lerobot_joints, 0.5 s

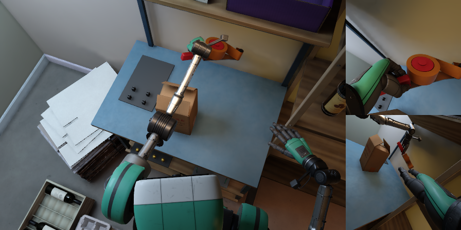R joints -7 43 28 126 87 -75 -31, 399 -276 299, 25 27 -93, 64 67 37, 34, tips 66 95 80, 26 139 102, 5 147 108, -17 130 111, -39 101 101. L joints 72 -6 -9 46 -14 -84 52, 719 154 326, 12 -17 -98, -76 -65 2, 16, tips 15 -27 124, 21 -58 126, 4 -57 125, -13 -56 121, -27 -56 109. Torso joints 353. Base. Camera -35 -68 1448, 34 20 -92, 34 -94 -8
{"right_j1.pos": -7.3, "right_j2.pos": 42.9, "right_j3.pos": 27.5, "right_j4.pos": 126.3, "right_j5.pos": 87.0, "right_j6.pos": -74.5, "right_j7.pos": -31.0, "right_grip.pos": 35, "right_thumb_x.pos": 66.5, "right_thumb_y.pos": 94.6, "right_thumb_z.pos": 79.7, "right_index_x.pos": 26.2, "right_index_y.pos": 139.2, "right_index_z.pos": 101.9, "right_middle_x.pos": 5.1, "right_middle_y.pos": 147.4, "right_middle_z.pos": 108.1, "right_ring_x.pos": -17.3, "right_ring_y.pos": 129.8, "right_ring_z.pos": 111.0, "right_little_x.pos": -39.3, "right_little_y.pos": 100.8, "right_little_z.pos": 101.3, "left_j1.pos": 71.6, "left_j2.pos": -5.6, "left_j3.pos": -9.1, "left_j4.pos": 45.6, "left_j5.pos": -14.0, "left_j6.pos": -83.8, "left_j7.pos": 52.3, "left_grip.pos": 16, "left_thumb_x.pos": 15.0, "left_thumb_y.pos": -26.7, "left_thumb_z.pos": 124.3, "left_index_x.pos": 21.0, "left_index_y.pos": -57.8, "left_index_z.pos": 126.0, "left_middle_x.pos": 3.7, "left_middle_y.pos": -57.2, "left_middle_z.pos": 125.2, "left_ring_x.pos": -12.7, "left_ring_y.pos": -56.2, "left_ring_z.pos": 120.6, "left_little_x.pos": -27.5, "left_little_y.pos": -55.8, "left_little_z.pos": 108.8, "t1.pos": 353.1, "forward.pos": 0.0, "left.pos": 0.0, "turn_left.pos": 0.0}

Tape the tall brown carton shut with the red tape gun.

{"right_j1.pos": -7.5, "right_j2.pos": 42.9, "right_j3.pos": 27.7, "right_j4.pos": 126.5, "right_j5.pos": 87.0, "right_j6.pos": -74.6, "right_j7.pos": -31.0, "right_grip.pos": 31, "right_thumb_x.pos": 55.8, "right_thumb_y.pos": 104.0, "right_thumb_z.pos": 74.1, "right_index_x.pos": 26.3, "right_index_y.pos": 143.8, "right_index_z.pos": 97.0, "right_middle_x.pos": 4.8, "right_middle_y.pos": 152.6, "right_middle_z.pos": 102.6, "right_ring_x.pos": -17.5, "right_ring_y.pos": 144.7, "right_ring_z.pos": 97.4, "right_little_x.pos": -39.7, "right_little_y.pos": 123.0, "right_little_z.pos": 85.3, "left_j1.pos": 69.8, "left_j2.pos": -3.9, "left_j3.pos": -12.5, "left_j4.pos": 50.3, "left_j5.pos": -11.1, "left_j6.pos": -84.4, "left_j7.pos": 49.9, "left_grip.pos": 1, "left_thumb_x.pos": 14.7, "left_thumb_y.pos": -62.3, "left_thumb_z.pos": 109.0, "left_index_x.pos": 19.2, "left_index_y.pos": -33.9, "left_index_z.pos": 114.1, "left_middle_x.pos": 4.3, "left_middle_y.pos": -50.1, "left_middle_z.pos": 122.3, "left_ring_x.pos": -12.3, "left_ring_y.pos": -52.8, "left_ring_z.pos": 119.6, "left_little_x.pos": -26.8, "left_little_y.pos": -54.6, "left_little_z.pos": 108.5, "t1.pos": 353.3, "forward.pos": 0.0, "left.pos": -0.1, "turn_left.pos": 0.0}
